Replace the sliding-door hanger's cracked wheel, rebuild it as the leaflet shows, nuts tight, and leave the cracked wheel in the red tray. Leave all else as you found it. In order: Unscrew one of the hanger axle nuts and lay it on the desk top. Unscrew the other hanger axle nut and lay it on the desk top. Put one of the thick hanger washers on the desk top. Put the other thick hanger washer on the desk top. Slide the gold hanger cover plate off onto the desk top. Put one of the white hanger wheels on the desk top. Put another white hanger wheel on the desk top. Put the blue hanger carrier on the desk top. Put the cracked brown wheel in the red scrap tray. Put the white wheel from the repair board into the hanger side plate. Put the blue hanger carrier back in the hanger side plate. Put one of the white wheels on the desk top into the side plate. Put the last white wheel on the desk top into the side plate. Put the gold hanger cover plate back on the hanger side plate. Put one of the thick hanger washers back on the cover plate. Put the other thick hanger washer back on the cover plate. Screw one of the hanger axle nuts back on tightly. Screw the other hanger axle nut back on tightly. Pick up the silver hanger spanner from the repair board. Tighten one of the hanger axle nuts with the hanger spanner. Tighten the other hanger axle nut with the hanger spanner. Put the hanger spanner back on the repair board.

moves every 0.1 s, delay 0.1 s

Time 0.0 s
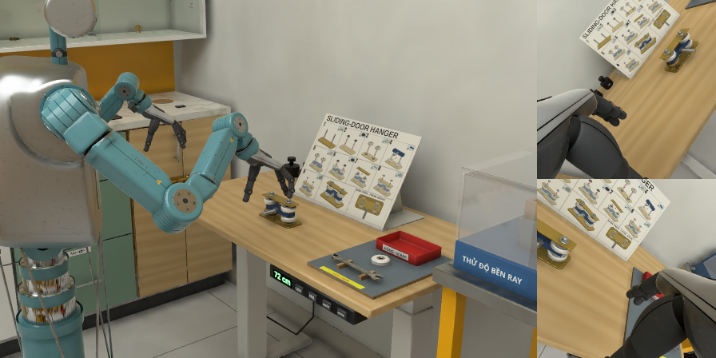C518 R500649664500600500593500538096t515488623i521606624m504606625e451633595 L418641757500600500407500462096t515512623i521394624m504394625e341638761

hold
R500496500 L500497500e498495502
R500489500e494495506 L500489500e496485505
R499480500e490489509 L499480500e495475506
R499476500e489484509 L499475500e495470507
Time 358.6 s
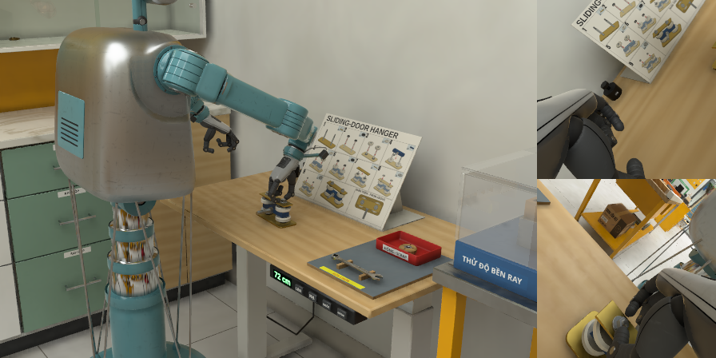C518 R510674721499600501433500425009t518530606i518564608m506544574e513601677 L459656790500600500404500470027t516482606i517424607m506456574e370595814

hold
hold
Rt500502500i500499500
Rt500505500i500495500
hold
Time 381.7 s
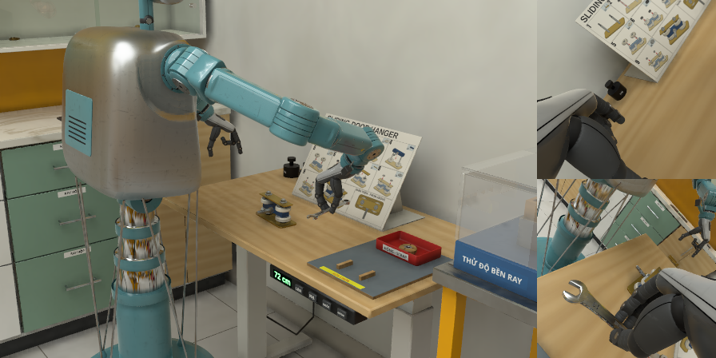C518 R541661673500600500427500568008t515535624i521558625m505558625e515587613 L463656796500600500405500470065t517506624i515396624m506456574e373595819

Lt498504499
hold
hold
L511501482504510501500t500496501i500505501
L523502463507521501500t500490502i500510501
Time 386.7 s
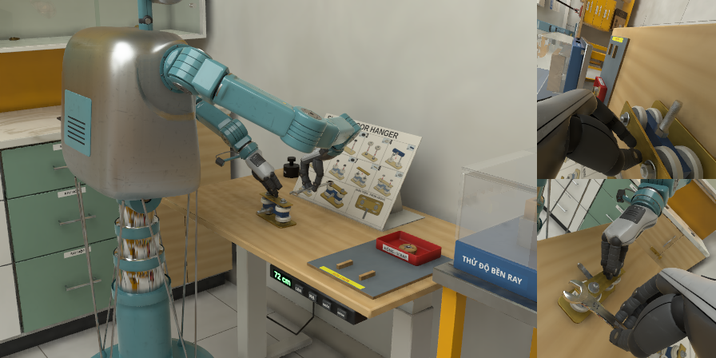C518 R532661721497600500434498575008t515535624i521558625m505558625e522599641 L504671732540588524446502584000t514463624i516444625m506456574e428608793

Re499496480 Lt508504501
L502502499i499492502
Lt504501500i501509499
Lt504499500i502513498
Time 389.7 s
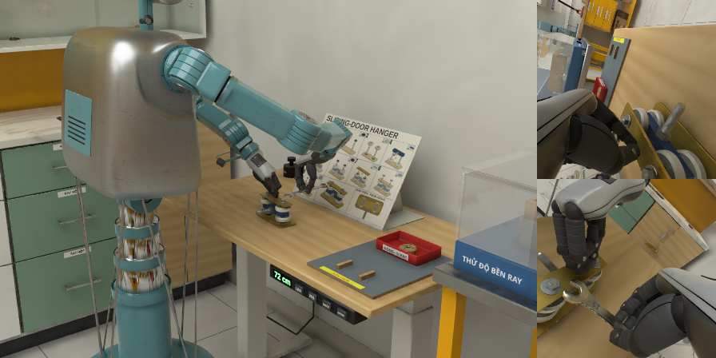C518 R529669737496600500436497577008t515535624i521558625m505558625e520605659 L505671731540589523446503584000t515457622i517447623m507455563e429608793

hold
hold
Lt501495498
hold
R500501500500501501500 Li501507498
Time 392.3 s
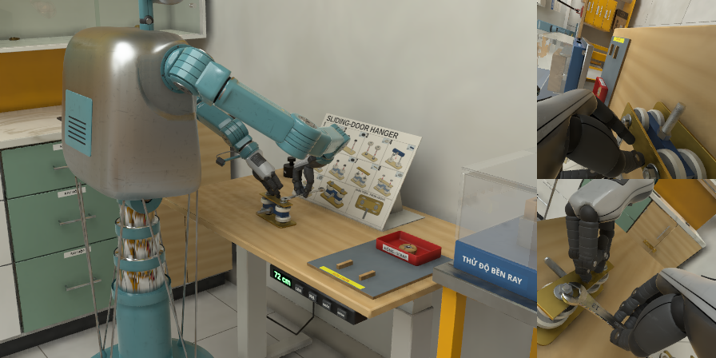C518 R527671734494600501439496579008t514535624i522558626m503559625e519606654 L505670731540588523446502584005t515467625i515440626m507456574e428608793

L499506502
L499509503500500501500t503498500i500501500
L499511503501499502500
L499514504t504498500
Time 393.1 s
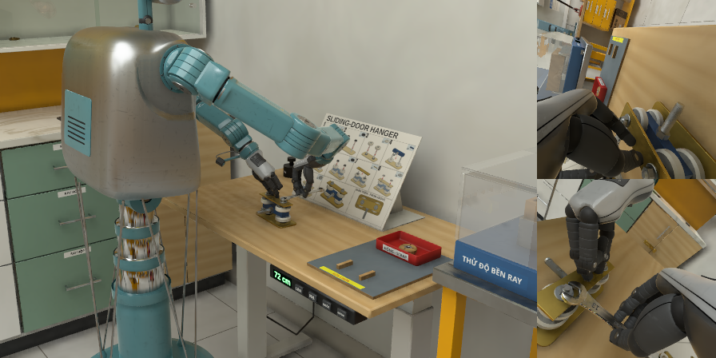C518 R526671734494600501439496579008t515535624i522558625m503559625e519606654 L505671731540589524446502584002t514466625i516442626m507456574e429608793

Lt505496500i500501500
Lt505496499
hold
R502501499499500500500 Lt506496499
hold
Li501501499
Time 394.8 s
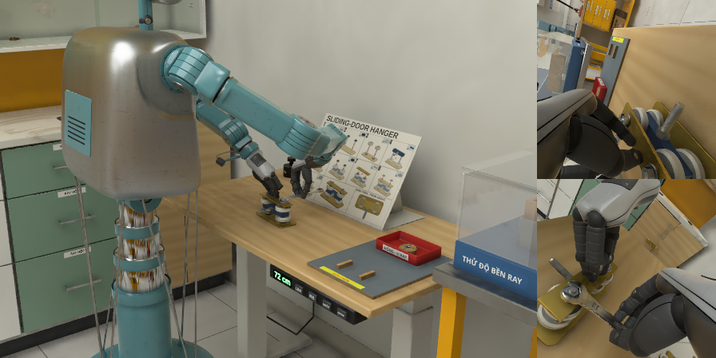C518 R526671732496600500440498580008t515535624i522558625m503558625e520606652 L505671731540589523446502584000t515464624i516442625m507456574e429608793

R508501487500523500500
R507501486500523500500
R506501485500523501500 L498518505
R505501485500524501500 Lt508498499
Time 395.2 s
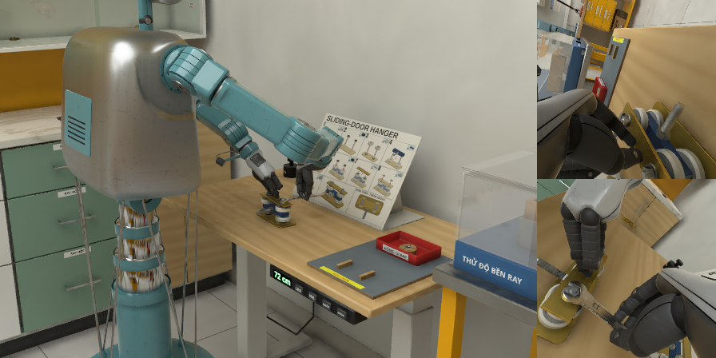C518 R528671728497600501466498594008t515535624i522558625m503559625e519605640 L505671731540589523446502584000t515463624i516442626m507456574e428608793

R503501485500524500500
R502502484499524500500 Lt508498499
R501502484500523501500
R499501484500523501500 Lt508498500
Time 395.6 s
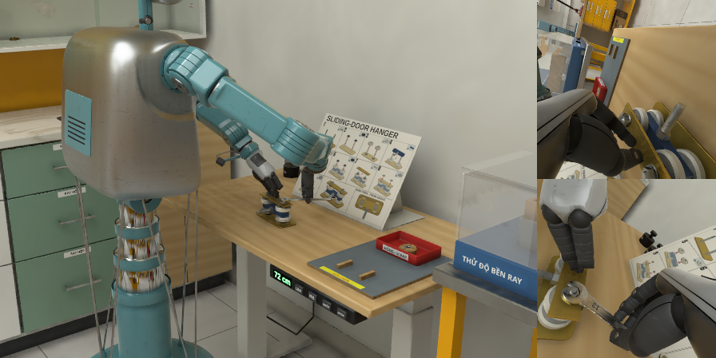C518 R530671721498600502501498600008t515535624i522558625m503559625e517604630 L505671731540589523446502584000t515464624i516443626m507456574e429608793

R497501484499524500500
R496502484499524500500
R495502485500524501500t503516494i498487495m501492496 Li501502499
R494502485500523501500
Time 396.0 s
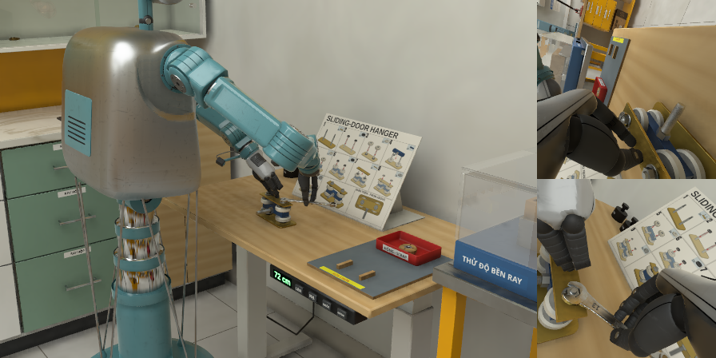C518 R529671715499600503534498594008t515536624i522558626m503559626e512605622 L505671731540589523446502584000t515464624i516443626m507456574e429608793

R494501488499520500500
R495501490499516500500
R495502492499513500500
R496502493499510501500
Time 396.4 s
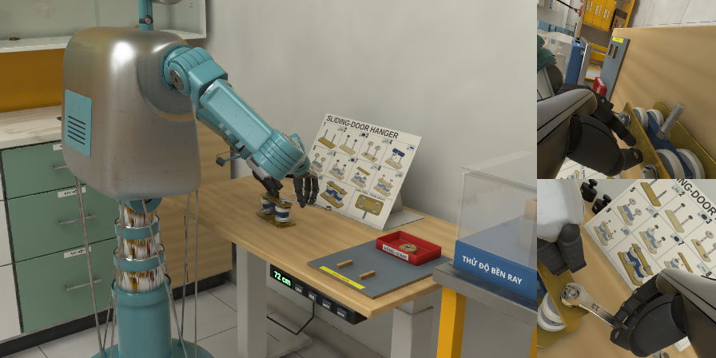C518 R527671711499600504559497580008t515536624i521559626m504560626e507609618 L505671731540589523446502584000t515464624i516442625m507456574e429608793

R497502496
hold
Lt509499500
hold
R500502499
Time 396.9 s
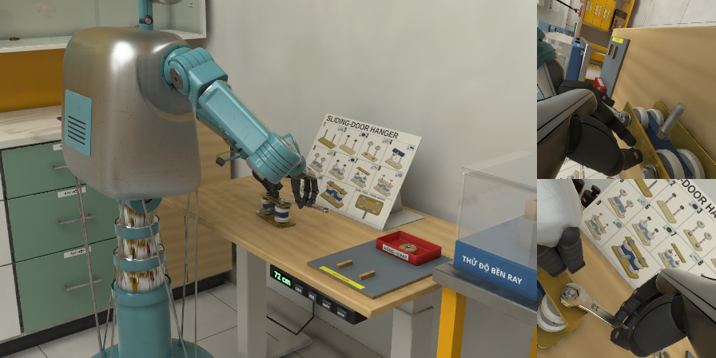C518 R526671709499600504566498575008t515536624i521559626m504560626e505610617 L505671731540589523446502584000t515464624i516442625m507456574e429608793

R502502502499495501500 Lt509500500
R504502505499492502500
R505501504500493502500
R506501502
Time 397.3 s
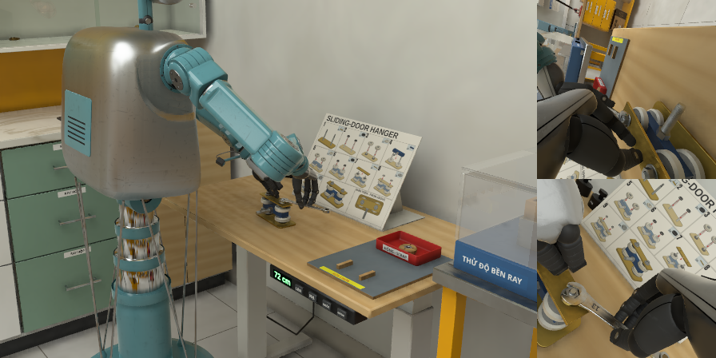C518 R526671710498600503561499580008t515535624i521558625m504559625e506609618 L505671730540589524446502584000t515464624i516442625m507456574e429608793

R507501499500500501500
R507500498499502500500
R508500498
R508500499500500500500
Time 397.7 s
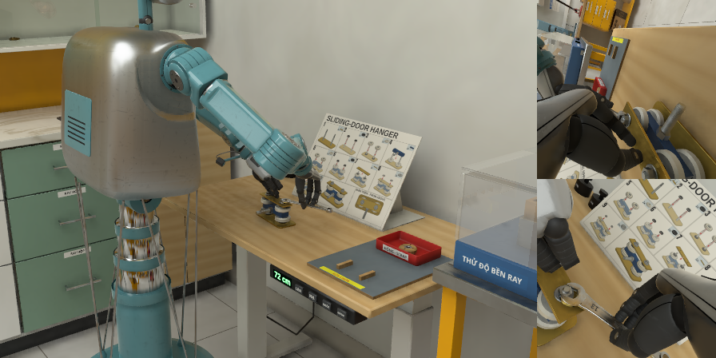C518 R528671710497600503560500580008t515535624i521557625m504559625e507608618 L505671731540589523446502584000t515464624i516442625m507456574e429608793

R507500499 Lt510500501
hold
hold
Li500502500
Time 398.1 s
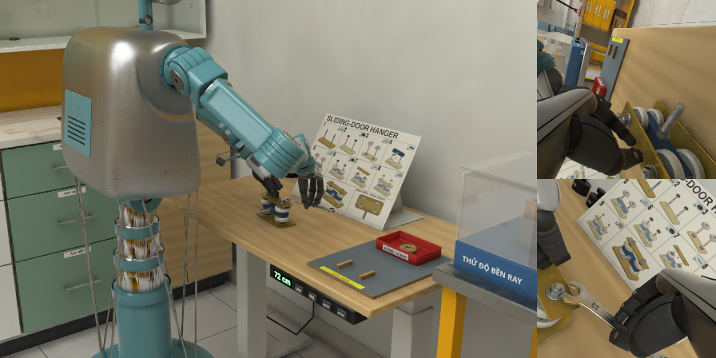C518 R530671709497600503560499580008t515535624i521558625m504558625e508607618 L505671731540589524446501584000t515463624i516442625m507456574e429608793

hold
Lt510501500
R501502501 Lt510501500
hold
Lt510501500
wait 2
R505497508500492500500 L498510507501501503500
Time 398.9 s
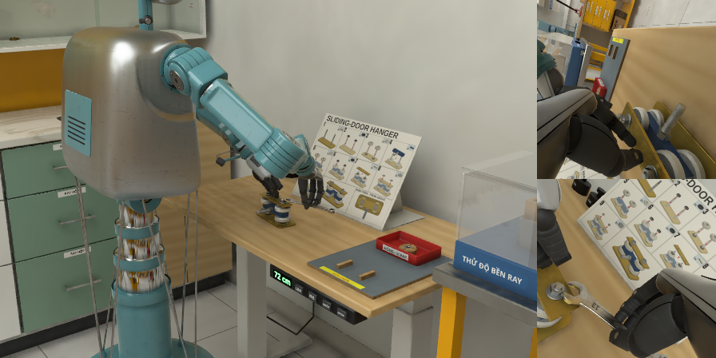C518 R530671709497600503560499580008t515535624i521558625m504558625e508607618 L505671730540589523446502584000t515464624i516443625m507456574e429608793

R510493517500484500500 L499504506501502503500
R512493532500473501500 L502501500501502502500
R511495543500465501500 L504500492t507504501i500500499
R508496549500461500500 L505502490t505503501i500499500
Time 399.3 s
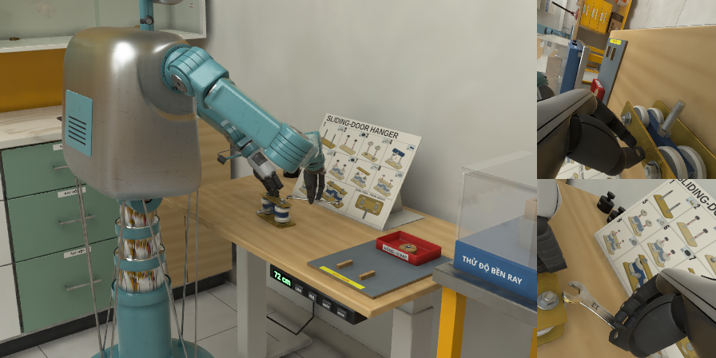C518 R534669719496600502534500594008t516535624i521558625m504558625e513606624 L505670731539589523449500586000t520464624i516444625m507456574e430606793

R503497549500460500500 L504506492
R495497548500459500500 L502510496t503499500
R488497545501459500500 L500514500t502496499
R480499541501459501500 L500518502t502493499
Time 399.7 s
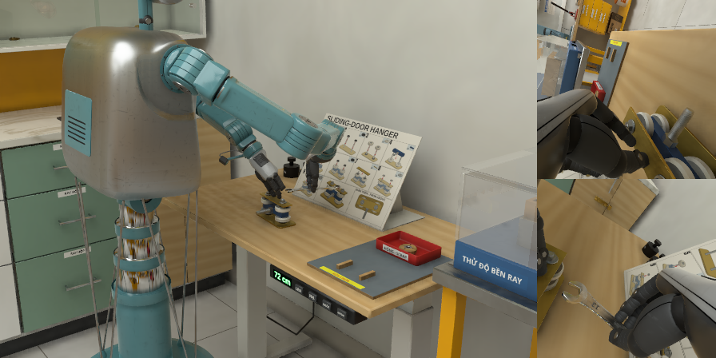C518 R533667740496600499476500597008t516535624i521558625m504558625e520605649 L507670728539589524449499586007t519471626i516443625m507456574e432606790

R474500537500460501500t501517494m500494497 L500521504t502491499
R467501532500460500500 Lt504490499
R463501528500460500500 L500520506t506490499
R460501525500460500500 Lt507490498i499497501
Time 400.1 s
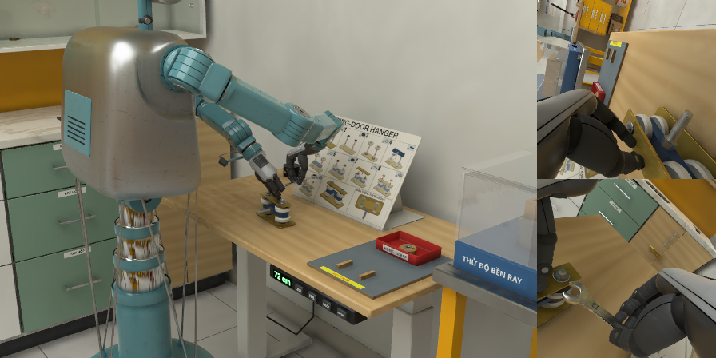C518 R520667754496600497426499567008t515535624i521558625m504558625e517604676 L507671727540589523449500586004t513469626i516444625m507456574e432607790

R458502522500460500500 Lt508490498
R460506517500463500500 Lt509490497i499495501
R466508512500469500500 Li499495502
R481505507500482499500 Lt509492498i499494502
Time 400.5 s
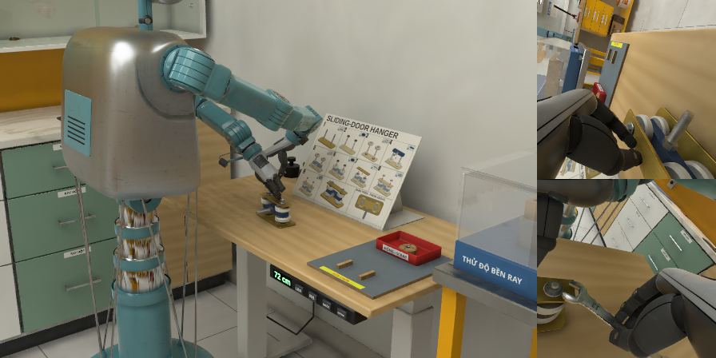C518 R502668762498600495401499517008t515535624i521558625m504558625e504600701 L507671727541589522450501586000t513463624i516445624m507456574e432607790

R495502502 Li499493502
R502501500500499500500 Lt508498499i499492502
hold
Lt508500500i499492503
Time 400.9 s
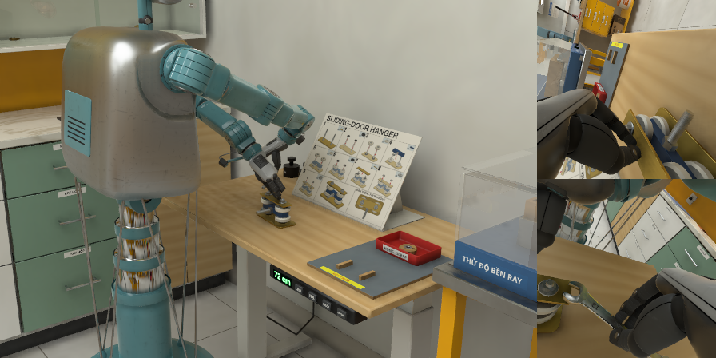C518 R499669763499600496400500506008t515535624i521558625m504558625e497598708 L507671727541589522450502586000t515460623i516445624m507456574e432607790

R502501500499500500500 Lt507501500i498491503
R502503498498499500500 Lt507502501i498490503
R501504496498497500500e483492518 Lt507502501i498489503
R502503496e495496506 Lt507503501i498488503
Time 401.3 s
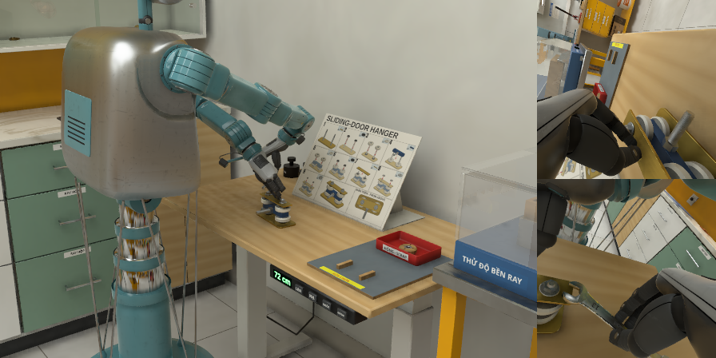C518 R499670762500600494400500505008t515535624i521558625m504558625e495597710 L507671727541589522450502586000t516460623i516446624m507456574e432607790

R501503495499499500500e512505490 Lt507504501i498487503
R503504495e512507488 Lt507505501i498487503
R501504498e504504496 Lt507506502i498486504
R501503499500500501500t500517494m501495498e504503496 Li498485504
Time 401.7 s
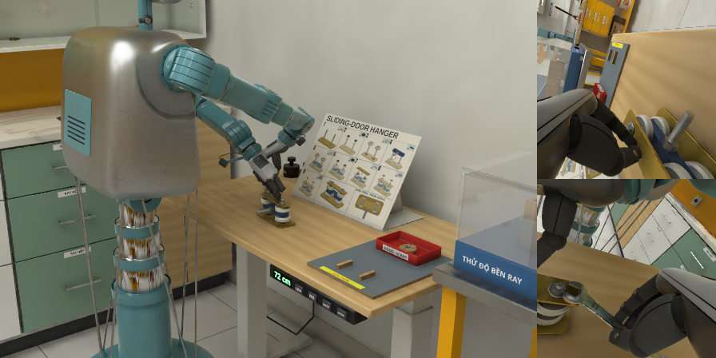C518 R499670761500600493400500503008t515535624i521558625m504558625e496597709 L507671727541589522450502586000t516460623i516446624m507456574e432607790

R503502497 Lt506507503i498484504
R503502496 Li498483503
R503501496 Lt505509503
L499520506i498484502
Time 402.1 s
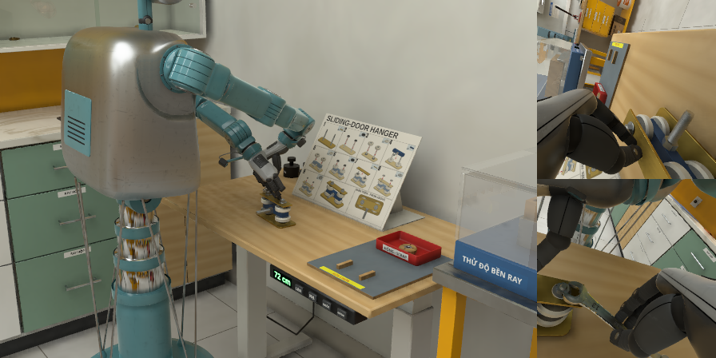C518 R499671759499600493400500503008t514535624i521558625m504558625e499599707 L507671727541589522450502586000t517460623i516444626m507456574e432607790

Lt504511503i498484502
Lt503512503
Lt503513503
Lt503514503
Lt502515503
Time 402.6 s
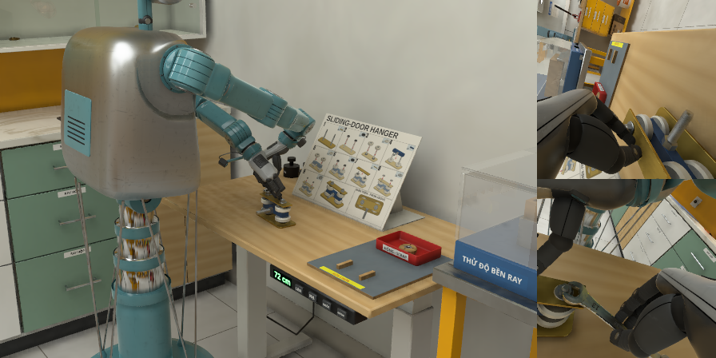C518 R500671759499600493400500503008t514535624i521558625m504558625e500599705 L507671727541589522449502586000t516460623i516441625m507456574e432607790

Lt502516503i498487502
R503501500 Lt502516504
Lt502515504i498487503
Lt502515503
hold
Lt504512502
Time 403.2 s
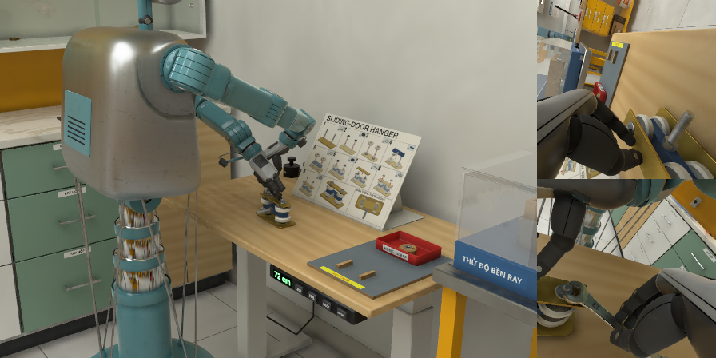C518 R500671759499600493400500503008t514535624i521558625m504558625e500599705 L507671727541589522449502586002t513466625i516442626m507456574e432607790

R502501500 Lt505508501i498487502
R504500497501501500500 Lt505505501
R504500495502501500500 Lt506504501
R504501495501501501500 Lt506503501
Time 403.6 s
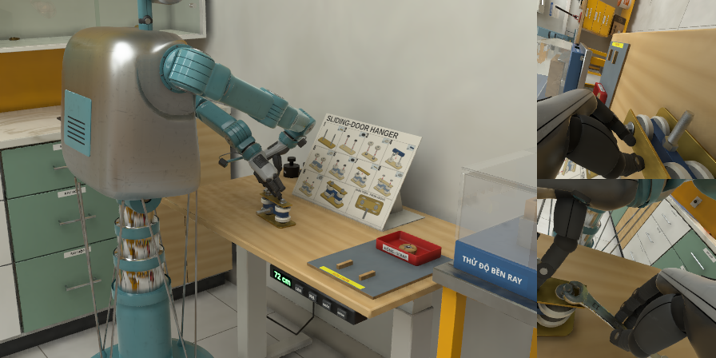C518 R500671758500600493400500504008t514535624i521558625m504558625e501600704 L507671727541589522450502586007t513470625i516441626m507456574e431607790

R505501497500505501500 Lt507501501i499488502
R511501498500513501500 Lt507500501
R515501498500519500500 Lt507499500i499489502
R516502497500522500500
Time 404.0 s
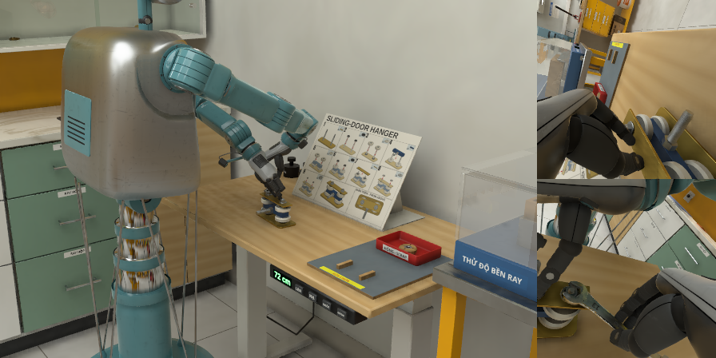C518 R502671757499600495401499513008t514535624i521558625m504558625e506601698 L507671727541589522450502586006t513469625i516440626m507456574e431607790

R516502496500522501500 Lt508498500i499490502
R516501494500522501500 Lt508497500i499491502
R515501493500522500500 Lt508496500
R515502492500522500500t502516494i500487494 Lt508495499
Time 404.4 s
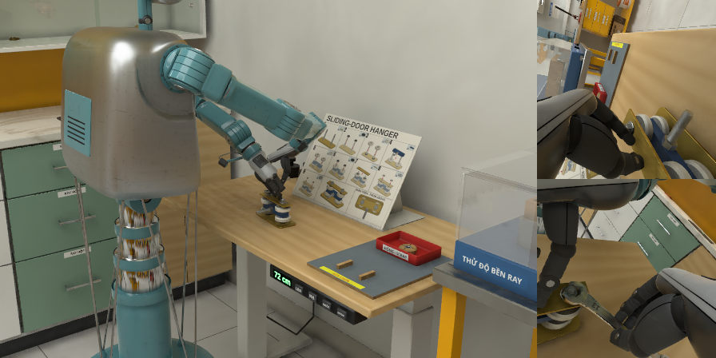C518 R508671755497600495410499543008t514535624i521558625m504558625e512604686 L507671727541589522450502586006t513469625i516440626m507456574e431607790

R514502491500521501500e511502470 Lt509494499i499492502
R513502490500521501500 Lt509493499
R513501489499522500500 Lt509492499i499493502
R512502487499522500500 Lt509492499
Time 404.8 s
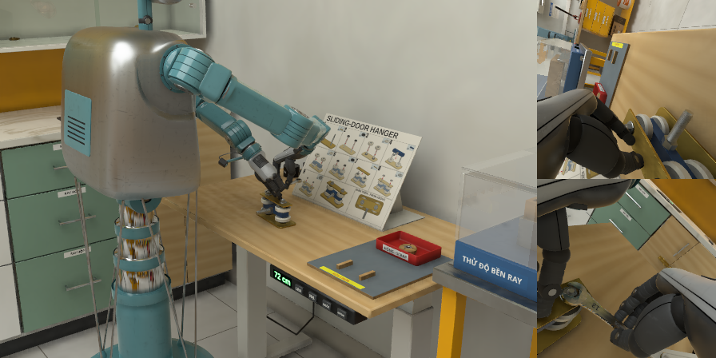C518 R512671752495600497428499569008t514535624i522558625m504559625e517606674 L507671727541589522450502586005t513468625i515440626m507456574e431607790

R511502486500522501500 Li499494502
R510502486500522501500 Lt509493499
R508502485499522501500 Li500495502
R507502484499521500500t503515495m500492497 Lt508495498
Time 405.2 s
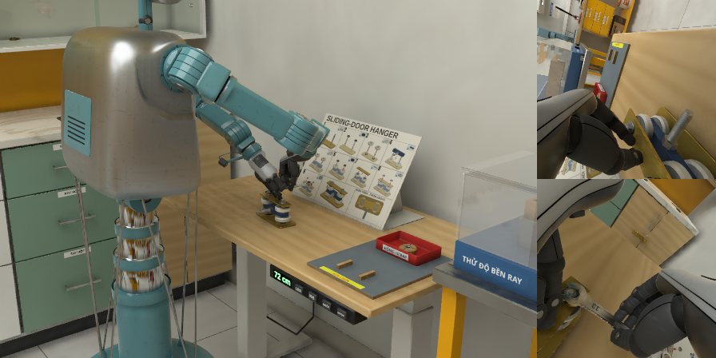C518 R516671748494600499454499589008t514536623i522558625m504560625e519606661 L507671727541589522450502586001t514464625i515441626m507456574e431607790

R506503485499519500500 Li500495501
R504503487500516501500 Li499492501
R503503489499513501500
R502503490499511501500e501497487 Lt505499500i500494500
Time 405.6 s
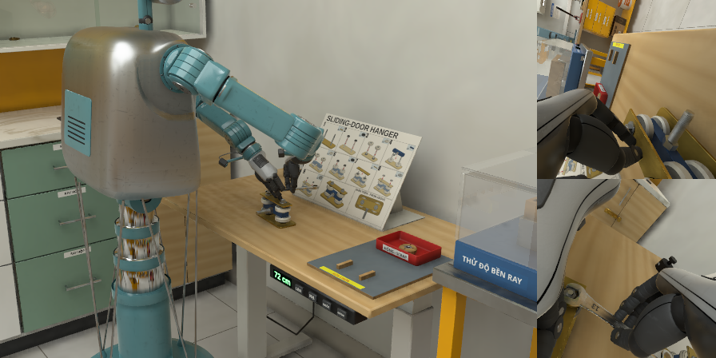C518 R518671743494600501480498598008t514536623i522559625m504560626e520606651 L507671727541589521450503586000t516461623i516442627m507456574e431607790

R502503492499507500500 Lt505500500
R501503494499503500500 Lt505501501
Lt504503501i500496500
Li500497501
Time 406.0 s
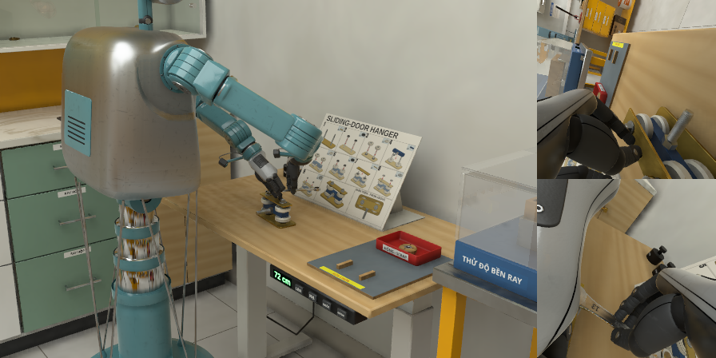C518 R519671742495600501491498600008t514536623i522559625m504560626e520605648 L507671727541589522450502586000t517460623i515439626m507456574e431607790

Rt504514495i498485494m501490495 Lt503505502i500498501
R501503498499498501500 Lt503506502i500499501
R501503503498495502500 Lt503506502i500499501
R501502506498494502500 Lt502507503
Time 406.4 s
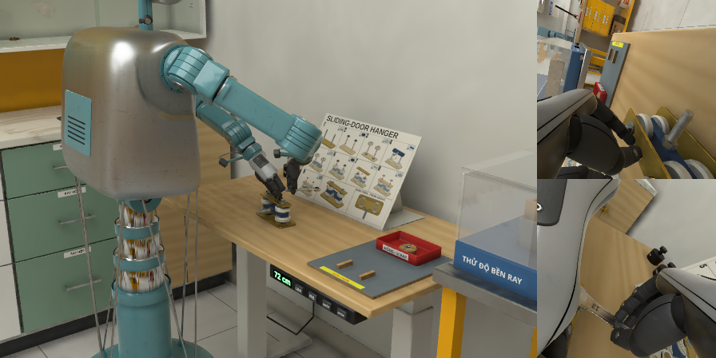C518 R519671742494600501489498599008t515536623i521559625m504560625e520605648 L507671727541589522449502586000t516460623i515440626m507456574e431607790

R502501506499495502500 Lt502508503i500499501
R505501504500498501500i499487495m500493497
R507501503 Lt502509502
R508501503500501500500 Li500499500
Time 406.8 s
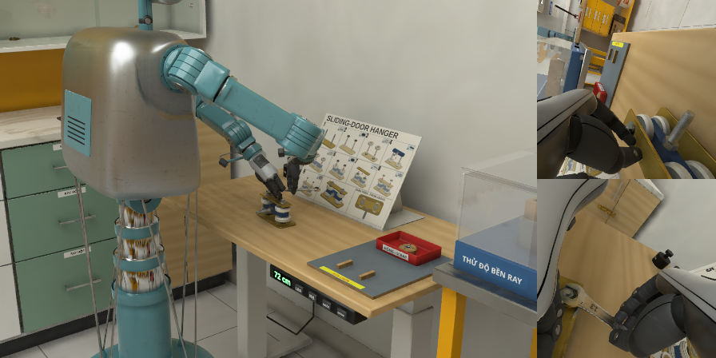C518 R519671743492600499484499599008t515534624i521557625m504558624e520605652 L507671727541589522449502586000t516461624i516442626m507456574e432607790

R509500504 Lt502509502
R507500504 Lt502510502
hold
hold
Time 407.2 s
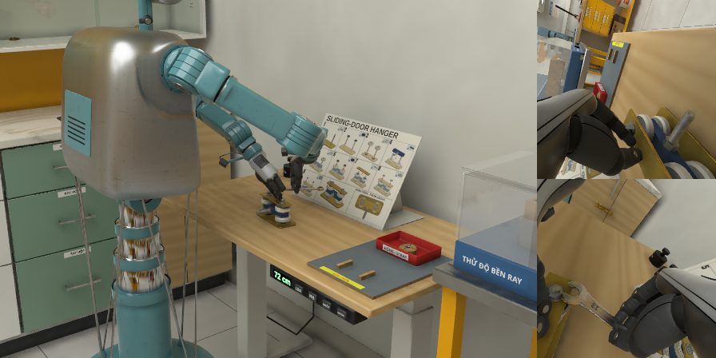C518 R522671745492600499485499599008t516534624i521557625m504557624e520605653 L507671727541589522449502586000t515462624i516442625m507456574e432607790

Lt502510503
Lt502510503
Lt502511503i500498501
hold
Rt502518494m500495498
R501502500 Lt502511502
hold
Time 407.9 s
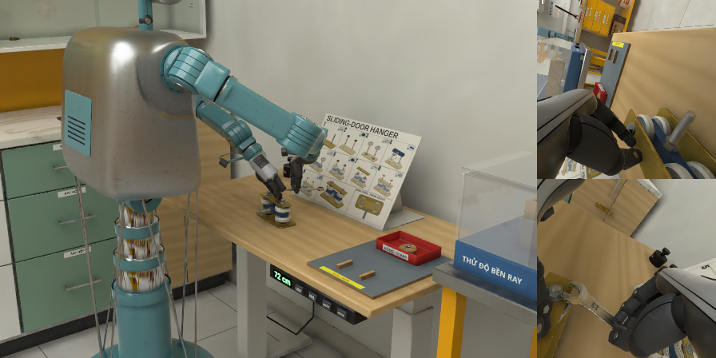C518 R522671745492600499485499599008t516534624i521557625m504557624e520605654 L507671727541589522449502586000t515463624i516443625m507456574e432607790

Lt502511502
Lt503510502i500497501
R503499501 L497517508t503509502
R510494499 L497507508t504508502i500496501
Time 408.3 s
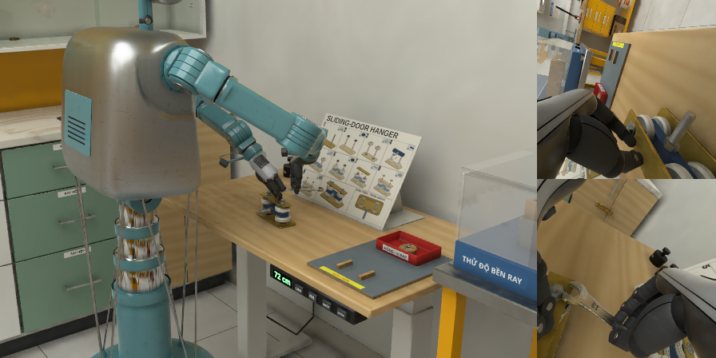C518 R522671744492600499485499599008t516534624i521557625m504557624e520605653 L507671726541588522450502586002t513466625i516443625m507456574e432607790

R518489496 L497495508t504507502
R527487491500499500500 L497482507501498502500t504503501
R533486487500497500500 L495472508499496502500t501497500i500502500e500485513
R532489482500490500500 L486477519497488504500t499492498i500503499e489491518
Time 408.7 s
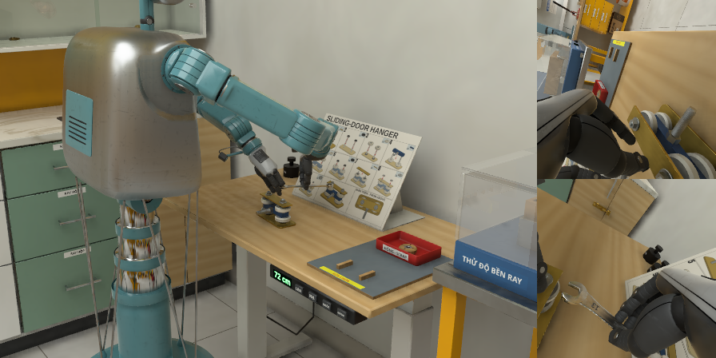C518 R531666742492600499483499599008t516534624i521557625m504557624e522603652 L506666729538589523448500585011t517473626i516439626m507456574e432605792

R527492480500481499500 L478487532496480506500t498492498e477500522
R519494478501473498500 L472494540495476507500e469506523
R512495476501469498500 L471496541494475506500e466506522
R508497473501467499500 L471497541493474506500
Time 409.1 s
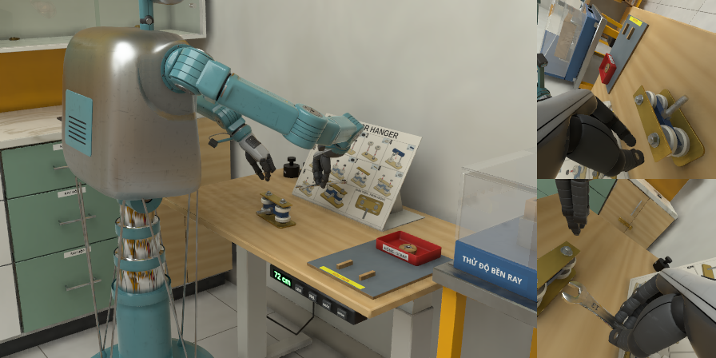C518 R541663733494600498455499589008t516534624i521557625m504557624e523600654 L495660743523594526425500567001t515465625i516442625m507456574e423604801

R505497471500467499500 L471497542493474505500
R500498467500469498500 L471497542493475504500
R495499463500471498500t501518494i500488495 L470496542492475504500
R490500459500474499500 L470496542492475503500e459494516
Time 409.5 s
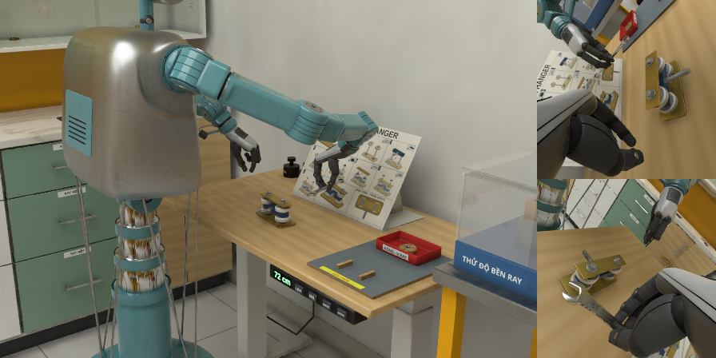C518 R543661720497600498420499559008t516534624i521557625m504557624e524598656 L482659760508598521406500534000t515465624i516442625m507456574e406605810

R487501457500476500500 L470497542492474502500e459491515
R486501455501477500500 L470497542492474501500
R485501454501477499500e499493467 L469497542491475501500
R485500453500478499500 L469497543491475500500
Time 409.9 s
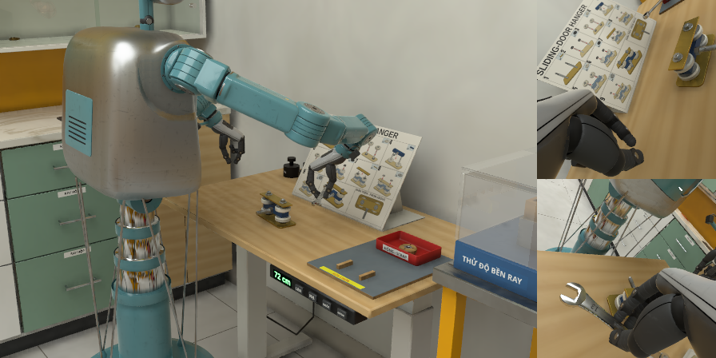C518 R538661701499600499404499528008t515534624i522557625m504558625e524597645 L469657778500600509400500497000t515465624i516442625m507456574e388602816

R485500452500478500500 L471497540492477499500
R484501451500478501500 L482499525496485499500
R485501453501479501500 L494500509
R491501470500487500500
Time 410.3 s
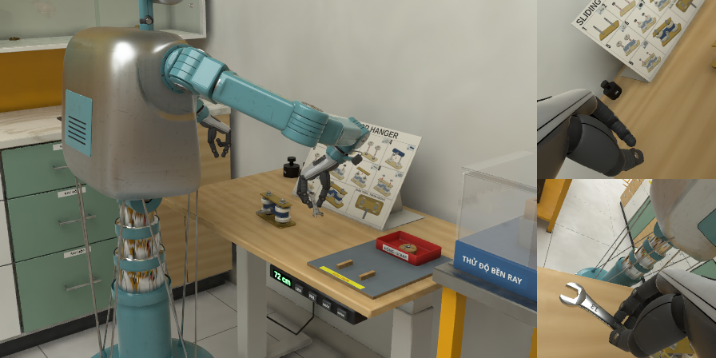C518 R531661681500600500400500495008t515534624i522557625m504558625e522593631 L459656791500600500405500470000t515465624i516442625m507456574e371597818

hold
R500500500
R500500500500500501500
hold
